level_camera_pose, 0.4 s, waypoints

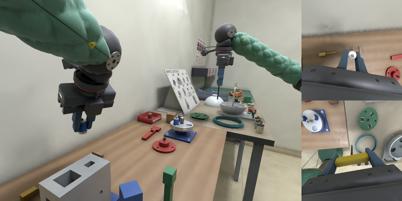R 324 61 734, 1 100 0, 36 0 93, 79. L -171 156 384, -34 87 37, 74 0 67, 21. Camera 283, 1 22 98, 100 -4 0
R581515434501600500536500593079 L457539346466587537574500567021

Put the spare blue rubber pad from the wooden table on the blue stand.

R581515433501600500536500593069 L489537367472587541583500556000
